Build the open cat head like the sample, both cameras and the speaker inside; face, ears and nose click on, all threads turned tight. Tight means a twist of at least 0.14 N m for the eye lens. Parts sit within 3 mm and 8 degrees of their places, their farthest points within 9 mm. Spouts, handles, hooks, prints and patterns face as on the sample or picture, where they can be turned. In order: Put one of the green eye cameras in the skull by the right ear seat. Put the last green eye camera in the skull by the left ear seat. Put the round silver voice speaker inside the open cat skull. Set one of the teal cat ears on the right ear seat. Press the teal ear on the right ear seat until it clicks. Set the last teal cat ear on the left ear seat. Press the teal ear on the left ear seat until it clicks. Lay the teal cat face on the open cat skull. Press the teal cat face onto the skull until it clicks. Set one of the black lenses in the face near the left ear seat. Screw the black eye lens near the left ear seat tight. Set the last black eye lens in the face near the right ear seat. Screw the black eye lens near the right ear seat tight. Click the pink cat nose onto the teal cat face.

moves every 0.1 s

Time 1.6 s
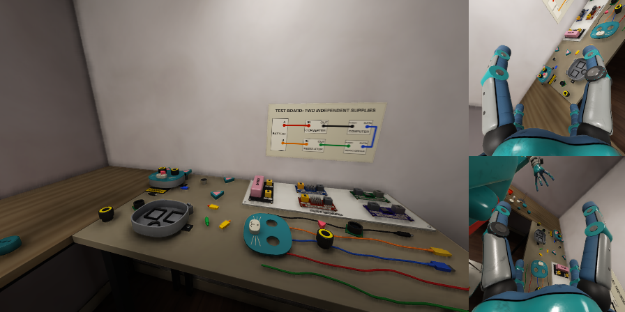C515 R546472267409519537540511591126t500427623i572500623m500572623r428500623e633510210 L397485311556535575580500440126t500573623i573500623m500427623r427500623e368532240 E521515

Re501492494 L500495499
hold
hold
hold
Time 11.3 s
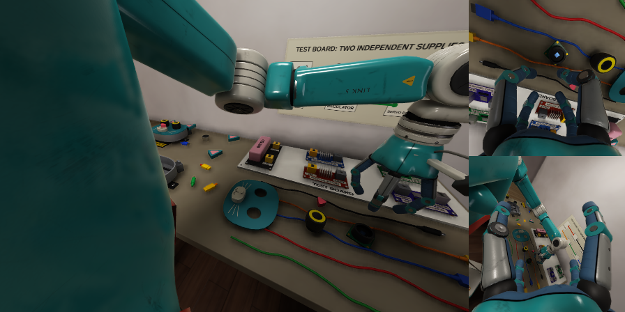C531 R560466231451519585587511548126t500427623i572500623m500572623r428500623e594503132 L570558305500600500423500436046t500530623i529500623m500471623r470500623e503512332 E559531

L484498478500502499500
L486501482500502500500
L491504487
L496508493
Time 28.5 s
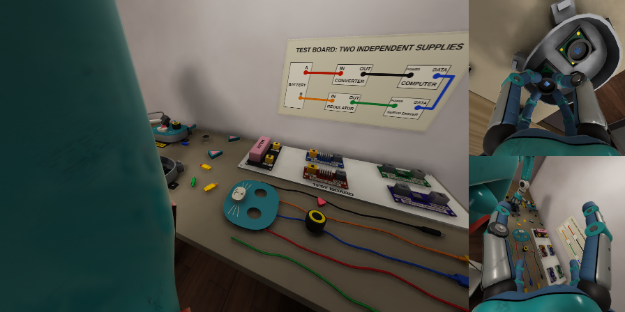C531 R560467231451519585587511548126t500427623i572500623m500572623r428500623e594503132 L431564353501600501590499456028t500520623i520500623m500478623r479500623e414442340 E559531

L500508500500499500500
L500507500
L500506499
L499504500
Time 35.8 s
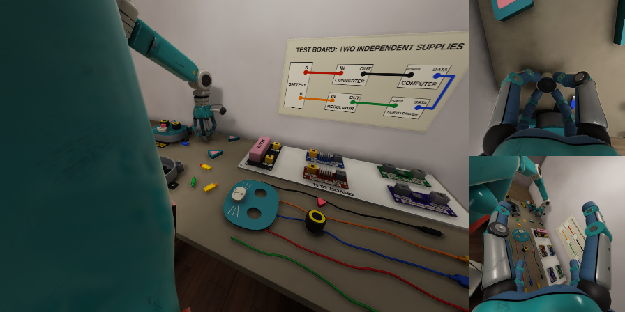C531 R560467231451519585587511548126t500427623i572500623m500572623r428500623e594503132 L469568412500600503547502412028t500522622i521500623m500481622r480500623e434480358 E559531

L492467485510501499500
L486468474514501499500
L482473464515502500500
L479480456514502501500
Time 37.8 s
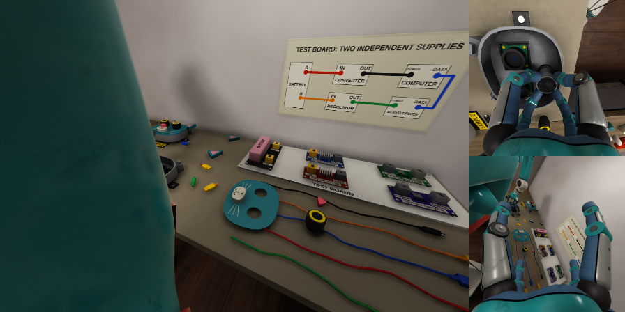C531 R560466231451519585587511548126t500427623i572500623m500572623r428500623e594503132 L433563339497600493534494406028t500522622i521500623m500481622r480500623e414441340 E559531

hold
hold
L500501500
L500504500
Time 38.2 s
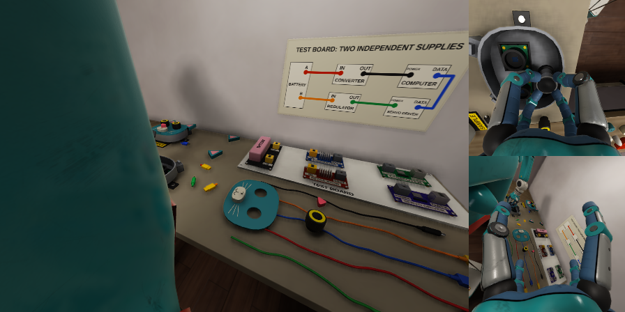C531 R560466231451519585587511548126t500427623i572500623m500572623r428500623e594503132 L434564339497600493534494406028t500522622i521500623m500481622r480500623e414441340 E559531

L500506500500500499500
L500507500
L499507500
L499506500i480501490m501517492r518501491
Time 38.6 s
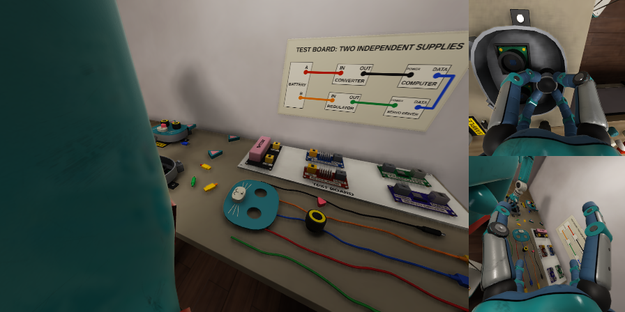C531 R560466231451519585587511548126t500427623i572500623m500572623r428500623e594503132 L434567339498600493534494406028t500522622i521500623m500481622r480500623e414444342 E559531

L500504500
L500503500
Li480501490m501517492r518501491
Li480501490m501517492r518501491
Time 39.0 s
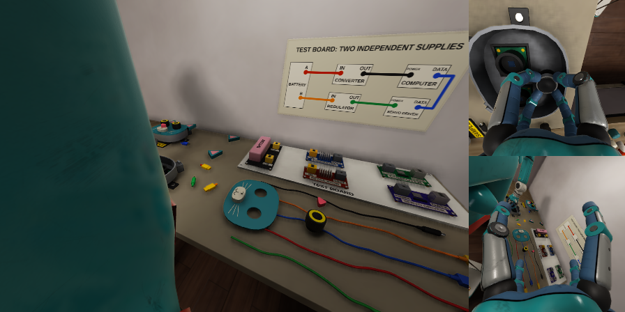C531 R560466231451519585587511548126t500427623i572500623m500572623r428500623e594503132 L434568339498600493534494406028t500522622i521500623m500481622r480500623e414446343 E559531

L500499500i480501490m501516492r518501491
Li480501490m501516492r518501491
Li480501490m501516492r518501491 E498500
Li480501490m501516492r518501491 E483500
Li480502490m501516492r518502491 E462500
Li480502490m501516492r518502491 E447500
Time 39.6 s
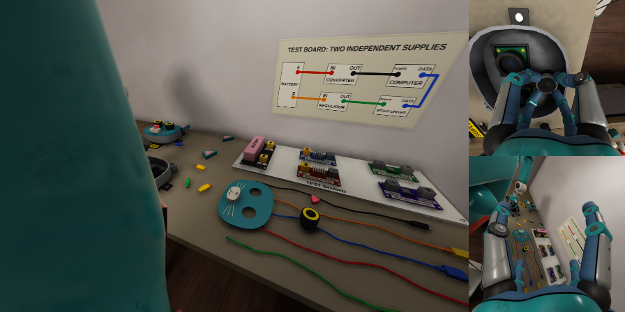C531 R560466235446519582584511553126t500427623i572500623m500572623r428500623e600503138 L427568335498600493540494408028t500522622i521500623m500481622r480500623e407446337 E555531

Li480502490m501516492r518502491 E452500
Li480502490m501516493r518502491
Li480502490m501516493r518502491
Li480502490m501516493r518502491
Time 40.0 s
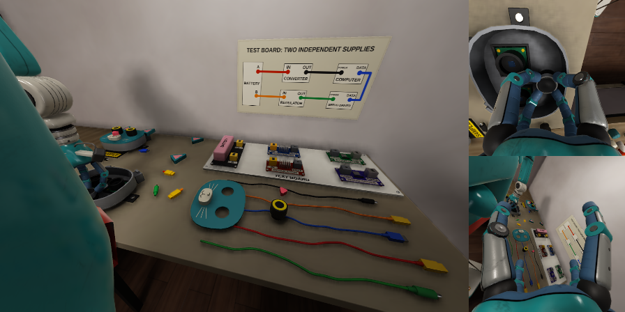C531 R558466245433519572574511566126t500427623i572500623m500572623r428500623e613503155 L411568321499600492554494416028t500522622i521500623m500481622r480500623e391446321 E546531

Li480502490m501517492r518502491
Li480502490m501517492r518502491
Li480502490m501516492r518502491
Li480502490m501516492r518502491
Lt500494498i489501496m501509497r510501496
Lt500500499i499500500m500501500r501500500
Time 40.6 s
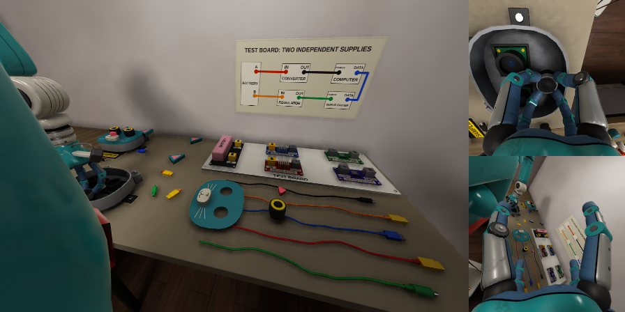C531 R558466245433519572574511566126t500427623i572500623m500572623r428500623e613503156 L410568321499600492554494416029t500522623i522500623m500480623r480500623e390446320 E546531

Lt500501500i501500500m500499500r499500500
Lt500502500i503500500m500497500r498500500
Lt500502500r498500500
hold
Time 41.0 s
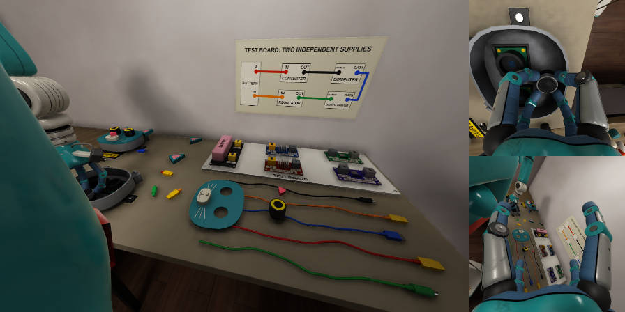C531 R558466245433519572574511566126t500427623i572500623m500572623r428500623e613503156 L410568321499600492554494416034t500525623i524500623m500478623r478500623e390446320 E546531

hold
Lt500499500r499500500
L500496500
L500490500r498500499
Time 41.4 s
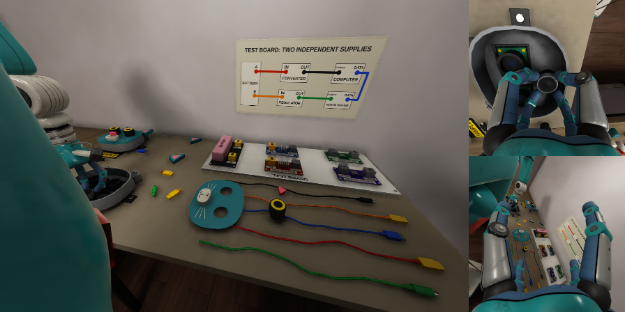C531 R558466245433519572574511566126t500427623i572500623m500572623r428500623e614503156 L410567321499600492554494416034t500524623i525500623m500477623r477500623e390446320 E546531

L500482501501501500500
L501476503t500501500i501500500m500497500r497500500
L507475511500504500500t500508500i508500500m500490500r491500501
L515480525500508499500t500517501i517500500m500482501r483500501
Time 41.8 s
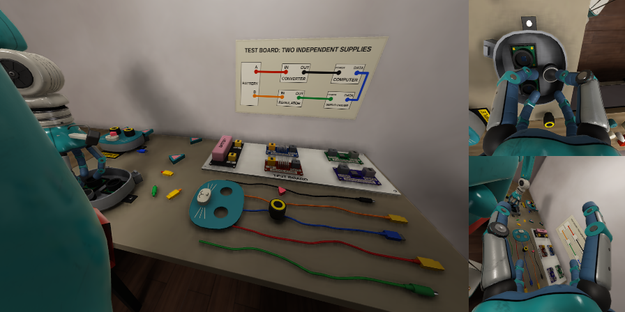C531 R558466245433519572574511566126t500427623i572500623m500572623r428500623e613503156 L413558325499600493550495414044t500529623i529500623m500472623r471500623e391438316 E546531

L523487537503512499500t500519501i519500500m500480501r481500501
L529494546507516500500m500486500r486500500
L533498549513518502500
L534498548520518503500
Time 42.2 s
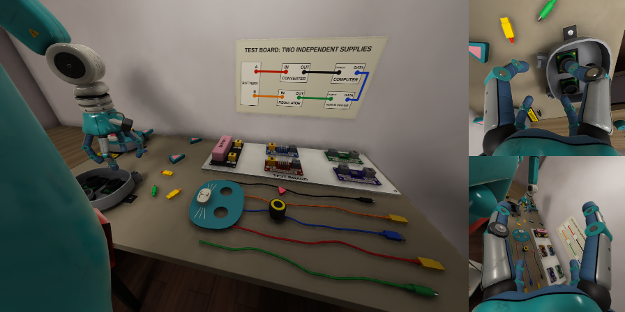C531 R558466245433519572574511566126t500427623i572500623m500572623r428500623e613503156 L423556342497600504532504405075t500545624i544500623m500456624r456500623e392442319 E546531

L535497546521518502500
L536497544517518501500m500499500
L535498543507517501500
L534500540495517501500
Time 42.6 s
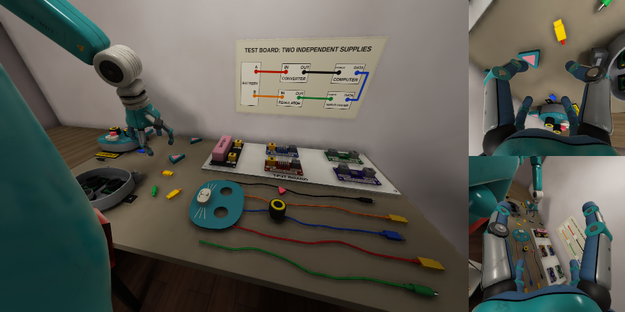C531 R558466245433519572574511566126t500427623i572500623m500572623r428500623e613503156 L440555364499597525503525403077t500545624i545500623m500455623r455500623e393452326 E546531

L531504533486516501500
L526508525483513501500
L517511516486509500500e519527519
L508513507491504500500
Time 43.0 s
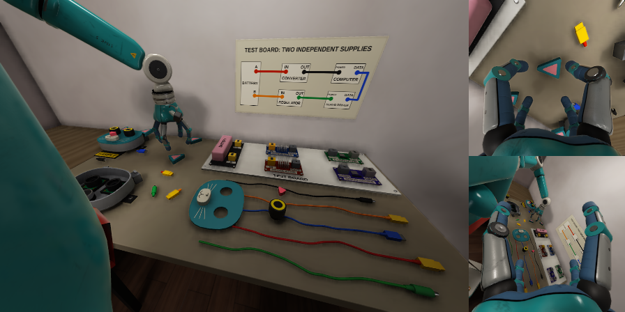C531 R558466245433519572574511566126t500427623i572500623m500572623r428500623e613503155 L450560373501600504487504401077t500545624i545500623m500455623r455500623e400466335 E546531

L502511501496502500500
L500509499
L499505499500500500500
hold
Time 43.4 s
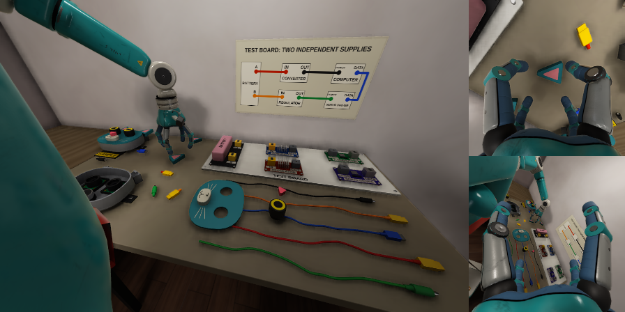C531 R558466245433519572574511566126t500427623i572500623m500572623r428500623e613503155 L450563373501600502486502401077t500545624i545500623m500455623r455500623e402469337 E546531

L499499500
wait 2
L499503500
L499507500
L499513500
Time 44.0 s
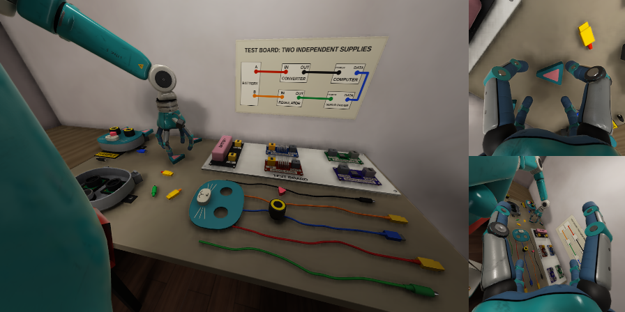C531 R558466245433519572574511566126t500427623i572500623m500572623r428500623e613503156 L450565374501600502486502401077t500545624i545500623m500455623r455500623e402471337 E546531

L499516500500499501500
L499516500
L499514500
L499510499
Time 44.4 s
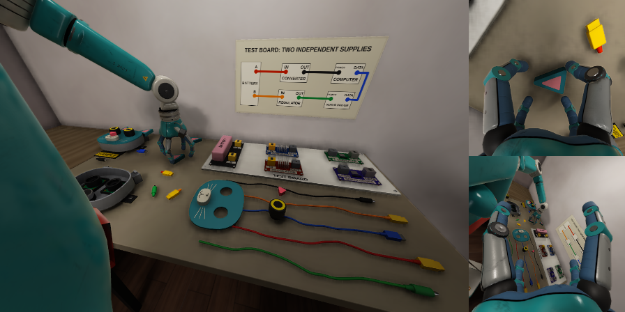C531 R558466245433519572574511566126t500427623i572500623m500572623r428500623e613503155 L450573374500600502487502401077t500545624i545500623m500455623r455500623e404475338 E546531

L499506499
L500502499
hold
hold
Lt500496500i496500500m500504500r504500500
